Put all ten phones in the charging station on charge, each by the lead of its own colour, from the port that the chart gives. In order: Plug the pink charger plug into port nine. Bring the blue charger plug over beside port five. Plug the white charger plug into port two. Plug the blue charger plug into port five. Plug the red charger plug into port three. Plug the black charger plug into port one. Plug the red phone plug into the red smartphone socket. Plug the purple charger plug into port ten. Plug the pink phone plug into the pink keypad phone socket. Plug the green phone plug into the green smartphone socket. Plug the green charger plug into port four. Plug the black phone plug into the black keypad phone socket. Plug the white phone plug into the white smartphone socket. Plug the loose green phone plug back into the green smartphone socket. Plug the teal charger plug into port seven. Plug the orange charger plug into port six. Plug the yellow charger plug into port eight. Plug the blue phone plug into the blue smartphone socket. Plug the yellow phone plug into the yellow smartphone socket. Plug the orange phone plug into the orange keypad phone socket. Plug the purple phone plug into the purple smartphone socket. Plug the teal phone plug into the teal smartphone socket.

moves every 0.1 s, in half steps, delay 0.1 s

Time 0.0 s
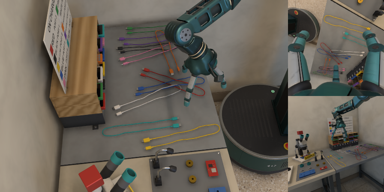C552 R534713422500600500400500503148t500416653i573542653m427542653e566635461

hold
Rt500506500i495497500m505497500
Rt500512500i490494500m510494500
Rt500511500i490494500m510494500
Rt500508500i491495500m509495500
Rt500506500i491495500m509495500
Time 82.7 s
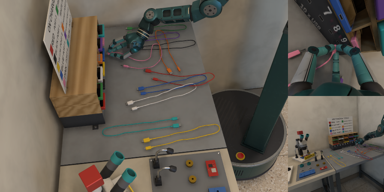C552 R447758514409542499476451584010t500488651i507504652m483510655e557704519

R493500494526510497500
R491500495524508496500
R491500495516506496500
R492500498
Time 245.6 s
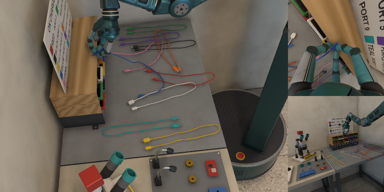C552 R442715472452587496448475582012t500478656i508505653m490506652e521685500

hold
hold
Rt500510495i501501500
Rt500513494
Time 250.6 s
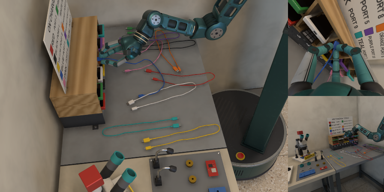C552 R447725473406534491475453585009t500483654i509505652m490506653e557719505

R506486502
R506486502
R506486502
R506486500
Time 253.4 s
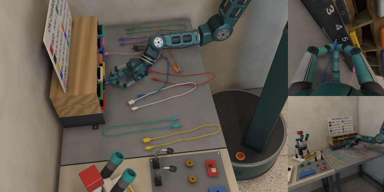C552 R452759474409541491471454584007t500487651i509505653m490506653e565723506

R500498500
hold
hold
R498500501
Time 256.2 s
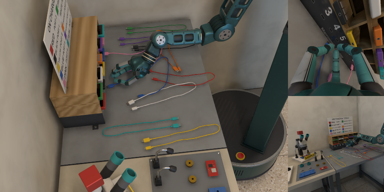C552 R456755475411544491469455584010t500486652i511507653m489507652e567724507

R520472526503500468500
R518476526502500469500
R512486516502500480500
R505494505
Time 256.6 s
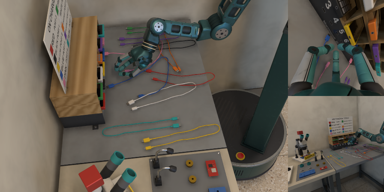C552 R460751479421561492461460583012t500486652i512507653m488507652e563722508

hold
hold
R500500500
hold
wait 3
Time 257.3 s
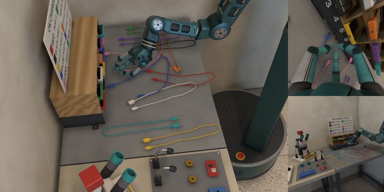C552 R461751479422561492461461583012t500486652i512507653m488507652e563722508

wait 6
R500508500e498508499
R500520500e498522499
R500528500e498530499
R500522500e498524499
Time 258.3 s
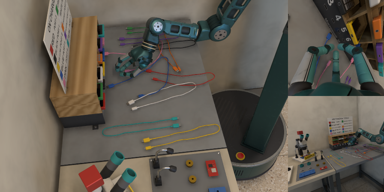C552 R461755479422562492461461583012t500486652i512507653m488507652e563726508

R500510500
hold
hold
hold
hold
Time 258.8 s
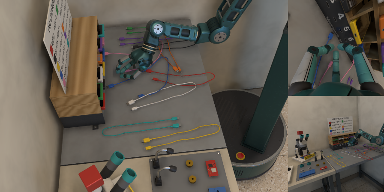C552 R461756479421561492461461583012t500486652i512507653m488507652e563727508

R495496503502484501500
R492492506501466502500
R490488507499458504500
R490488506497462503500
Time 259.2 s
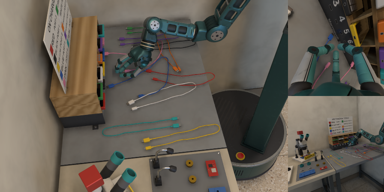C552 R459754480424560477446460574012t500486652i512507653m488507652e559725510

R493492502498476501500
hold
R500500500
hold
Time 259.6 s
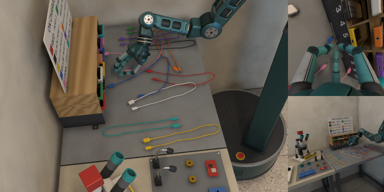C552 R459753480426559468439460568012t500486652i512507653m488507652e555724512

Rt500496499i502501500m497502500
hold
Rt500496500
Rt500494501m497502500
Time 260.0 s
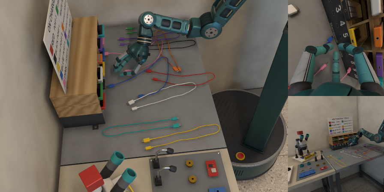C552 R459753480426559469439460568018t500481652i514508653m485509652e555724512

Rm497502500
Rm496502500
Rm496502500
Rt500499500
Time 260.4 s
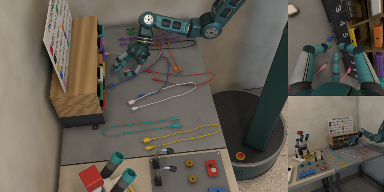C552 R459753480426559469439460568024t500477652i514508653m481511652e555724512

hold
hold
hold
R485514487
R470528475
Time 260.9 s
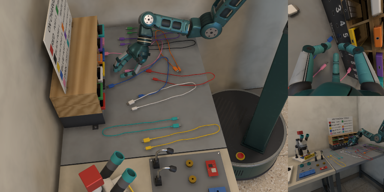C552 R457754479426559469439460568025t500476652i514508653m480512652e554723511

R463536469502500501500
R464534471
R476526483
R490518493
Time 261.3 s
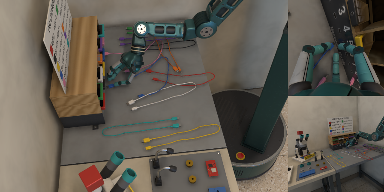C552 R450761473426560469439459568025t500476652i514508653m480512652e548719509

R497514497
R496512499
R496510499
R498508499
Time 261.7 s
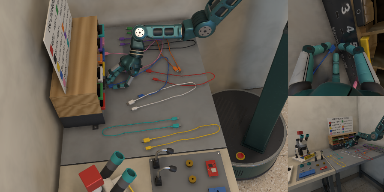C552 R450764473426560469439459568025t500476652i514508653m480512652e547719508

hold
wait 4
R502502501
hold
Rt500500501
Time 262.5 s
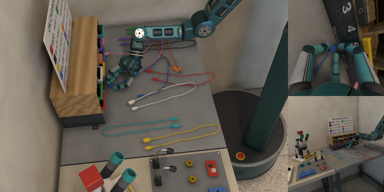C552 R450765473426559469439459568025t500477652i514508653m480512652e547719508

Rt500499501
hold
Rt500500501m502499501
Rt500502501
Rt500502501
Rt500503501m502499501
Rt500503501m502499501
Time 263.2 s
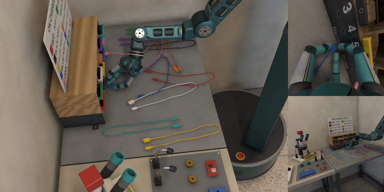C552 R450765473426560469439459568021t500480654i514508653m481511653e547719508

Rt500504500m502499500
Rt500506499m504498500
Rt500505498m504498499
Rt500501498m504498499
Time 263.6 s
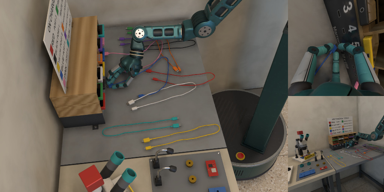C552 R450765473426560469439459568017t500485654i514508653m483510654e547719508

Rt500498499m505497498
Rt500498499
Rt500499499m505497498
Rt500501499m505497498
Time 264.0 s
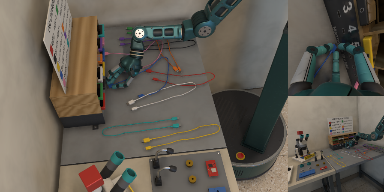C552 R450765473426560469439459568017t500482653i514508653m486508653e547719508

R502500501t500504499m505497498
R512500503502504494500
R523500507505506489500
R529498506506506485500t500503500m500500499
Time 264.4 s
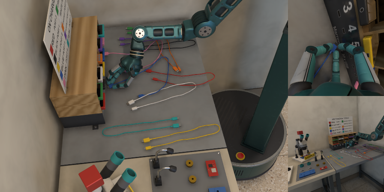C552 R451765473427562471439460569015t500482653i514508653m488507653e549720508

R529500508507508483500t500504500
R527500508506508479500t500505499m501499499
R525500507507506475500t500506498m503498499
R526500505510506472500t500505497
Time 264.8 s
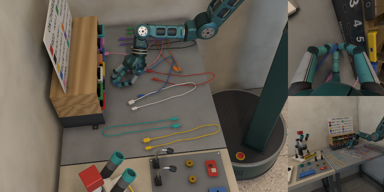C552 R458765475435572478438465570015t500485653i514508653m486508653e549720507

R526500505510506472500t500502498m503498500
R523500507508506471500
R519502505508506473500
R515504504508506473500t500493503m502499499
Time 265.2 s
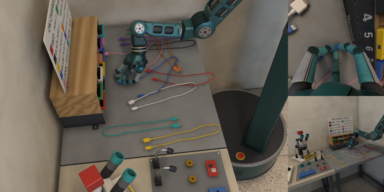C552 R463765477450585485435474571012t500488651i514508653m487507653e545717506

R513502504507504475500t500494503
R515500504507504475500t500497501
R515502504507504475500
R508502502506502473500m499500500
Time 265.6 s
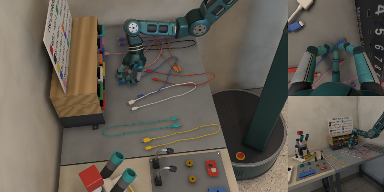C552 R467766478468595493433483572013t500484652i514508653m489507653e539712504

R500504500506502473500t500499501
R494504498506500473500
R494504498507500475500t500500501
R498504499505500483500
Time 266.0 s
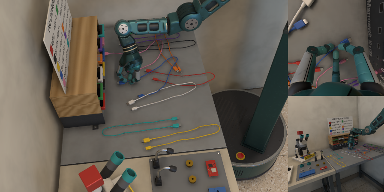C552 R467766478487599497431493572013t500484653i512507651m488507653e527699502

Ri503502502
Rt500500499
Ri504502502
Ri505503502
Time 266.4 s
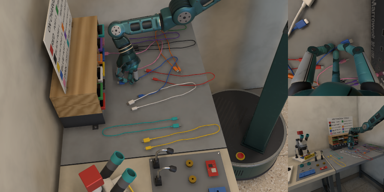C552 R467766478491600498431495572012t500484653i512507651m488507653e525696502

hold
Rt500496500m498501500
hold
Ri504502502m498501500
Rm498501500
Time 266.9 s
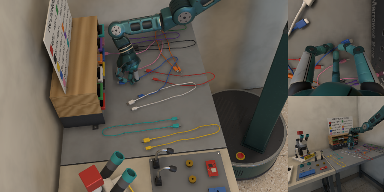C552 R468766478491600498431495572017t500480652i513507651m486508653e525696502

Ri503502502m498501500
Rm498501500
Rm498501500
Ri503501502m498501500
Rm497502500
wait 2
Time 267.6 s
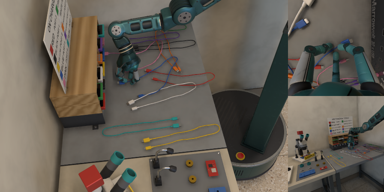C552 R468766478491600498431495572020t500480652i512507651m482510652e525696502

Ri505503503
hold
Ri506503503
Ri506504503
Ri507504503
hold
Rt500504500m505497500
Ri507504503
Rm505497500
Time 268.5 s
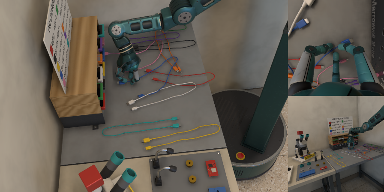C552 R468766478491600498431495572017t500483652i513508652m484509653e525696502

hold
Rm502499500
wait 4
Ri506503503
hold
hold
R498498501
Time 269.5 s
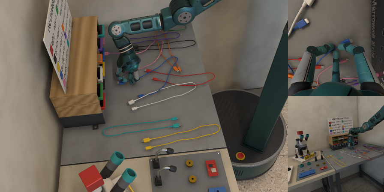C552 R468766478491600498431495572014t500484652i513508652m487507653e525696502

R498492501
R498482499
R498474499i501500501
R500480500i497498499
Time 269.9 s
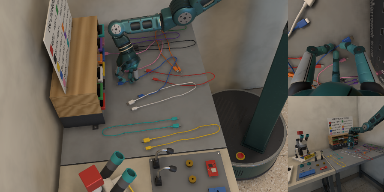C552 R467763478491600498431495572018t500484652i518511655m488507653e526697502

R500492500i496498498
hold
Ri498499499
Ri495497500
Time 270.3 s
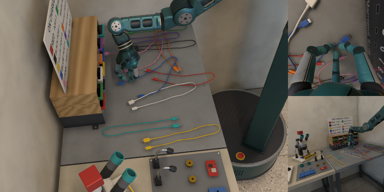C552 R467761478491600498431495572015t500484652i515509653m488507653e526697502

Ri495497500
Ri495497500
hold
hold
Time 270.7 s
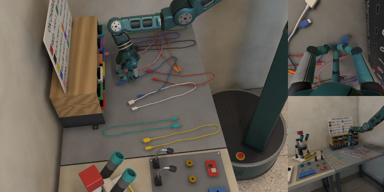C552 R467761478490600498431495572011t500484652i509505653m488507653e526697502

hold
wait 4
R500482500499500504500
R498466499497500510500
R500472500496500522500
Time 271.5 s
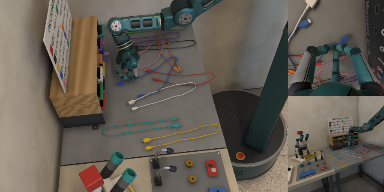C552 R467759478488599497431494572010t500484652i509505653m488507653e527700502

R500480500495500534500
R496466499495502540500
R488440497494504542500
R479420494494506538500
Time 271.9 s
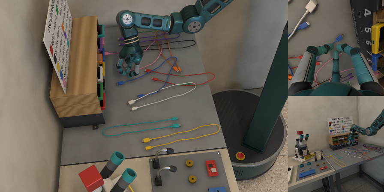C552 R465749477461592493436478574010t500484652i509505653m488507653e539712504

R471412492493508533500
R465410490494510527500
R466410488493510523500
R463410490495508519500
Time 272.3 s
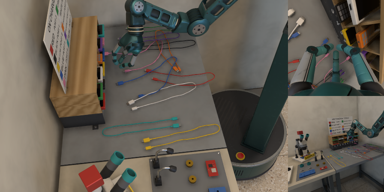C552 R459733476444582493445470578010t500484652i509505653m488507653e538711503

R460414489496508515500
R451426488496506507500
R447446489497504497500
R452478493500504492500
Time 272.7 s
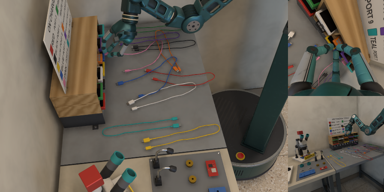C552 R449716473437577493452468582010t500484652i509505653m488507653e529701501

R462504495501502490500
R478510498
hold
hold
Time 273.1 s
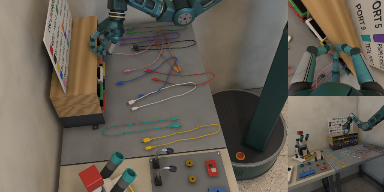C552 R443715472441581494451471582010t500484652i509505653m488507653e525695500

hold
hold
hold
hold
hold
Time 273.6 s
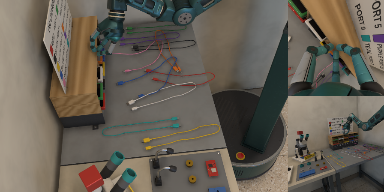C552 R443715473441581494451471582010t500484652i509505653m488507653e525696500

hold
R522498502501500504500t500502501i504502500
R546496505499500512500t500502501
R563504512495500524500t500501500
R571516520496498530500
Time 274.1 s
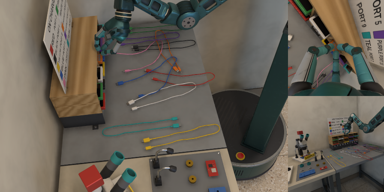C552 R451715474434575493454468583012t500486653i512507653m488507653e533706502

R573538529497500526500
R565556535497502518500
R550574535500502508500
R537584531
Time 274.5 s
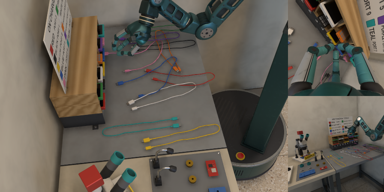C552 R464726480424565492459463583012t500485653i512507653m488507653e552722507

R522588525504500495500
R512586518503500488500
R505576512503500488500
R500562508501500490500
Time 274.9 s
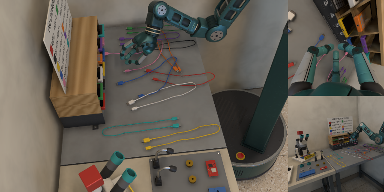C552 R467743485428569493457463583012t500485653i512507653m488507653e560726509

R501536504
R499512502501500498500
hold
R500498500
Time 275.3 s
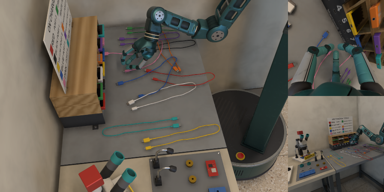C552 R467748485430571493456464583012t500485653i512507653m488507653e561726509

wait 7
Rt500501500
hold
hold
hold
R500498500
Re496508499
Re492518500
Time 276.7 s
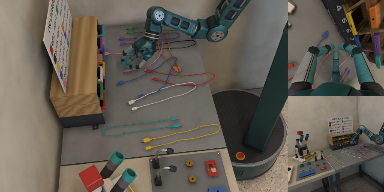C552 R467748485430571493456464583012t500486653i512507653m488507653e561727509

Re488524499
Re486526498
Re486526498
R500500500e488524499
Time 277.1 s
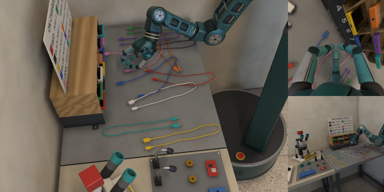C552 R467748485430571493456464583012t500486653i512507653m488507653e558732509

Re490516499
hold
hold
hold
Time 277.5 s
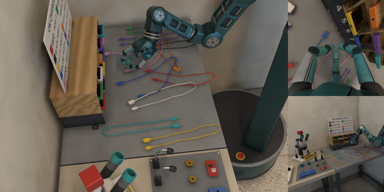C552 R467748485430571493456464583012t500486653i512507653m488507653e557734509

hold
R502510494501490498500
R501516488501478498500
R500518485501472498500
R500516485499474498500
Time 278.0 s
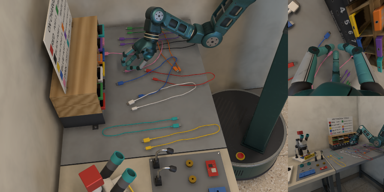C552 R468750483431571487448465578012t500486653i512507653m488507653e556734510

R501512490499484498500
hold
hold
hold
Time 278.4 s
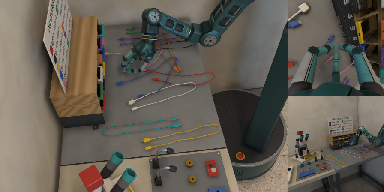C552 R468752481434572480440466572012t500486653i512507653m488507653e555733510

Rt500496499i501501499m497502499
hold
Ri501501500
Rt500494500m496502500
Rt500494501m496502501
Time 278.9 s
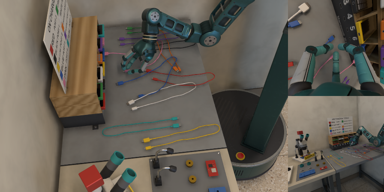C552 R468752481434572480440466572017t500482652i513508652m485509652e555733510

Rm496502501
Rm497502501
Rm498501500
hold
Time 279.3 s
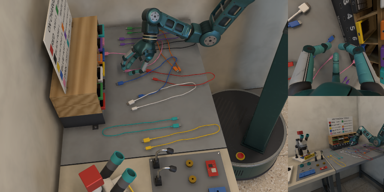C552 R468752481434572480440466572025t500477653i514508653m480511653e555733510

hold
R486516490
R472534482
R465542476
R469540477
